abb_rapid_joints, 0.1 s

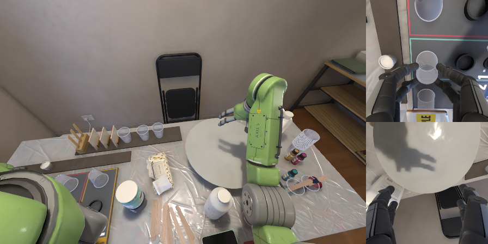R joints -3 -12 93 52 121 147 34, 553 -170 304, 34 2 -94, 0 100 2, 126, tips 18 -74 147, 18 74 147, -18 74 147, -18 -74 147. L joints 77 43 26 27 39 -117 -21, 210 775 106, 0 0 -100, -96 -30 0, 34, tips 18 25 146, 18 -24 147, -18 -25 146, -18 24 146. Torso joints 673. Base. Camera 110 14 777, 65 9 -75, 14 -99 0
T_ROB_R: MoveAbsJ [-3.2,-12.4,92.8,51.7,120.9,146.6,34.1], vmax, fine, tool0;
T_ROB_R: g_MoveTo 126.1;
T_ROB_R: Set_thumb [18.4,-73.8,146.7];
T_ROB_R: Set_index [18.4,73.7,146.7];
T_ROB_R: Set_middle [-18.4,73.7,146.7];
T_ROB_R: Set_ring [-18.4,-73.7,146.7];
T_ROB_L: MoveAbsJ [77.5,42.7,25.8,26.8,39.5,-117.1,-20.9], vmax, fine, tool0;
T_ROB_L: g_MoveTo 33.8;
T_ROB_L: Set_thumb [18.4,25.4,146.3];
T_ROB_L: Set_index [18.4,-24.4,146.6];
T_ROB_L: Set_middle [-18.4,-24.8,146.4];
T_ROB_L: Set_ring [-18.4,24.0,146.5];
Set_torso [672.9];
Set_base [0.0,0.0,0.0];

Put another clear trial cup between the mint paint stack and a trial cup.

T_ROB_L: MoveAbsJ [77.4,42.2,27.4,26.7,40.3,-118.6,-20.0], vmax, fine, tool0;
T_ROB_L: g_MoveTo 46.7;
T_ROB_L: Set_thumb [18.4,32.8,146.3];
T_ROB_L: Set_index [18.4,-33.0,146.6];
T_ROB_L: Set_middle [-18.4,-33.3,146.4];
T_ROB_L: Set_ring [-18.4,32.6,146.5];
Set_base [-0.1,0.2,0.0];
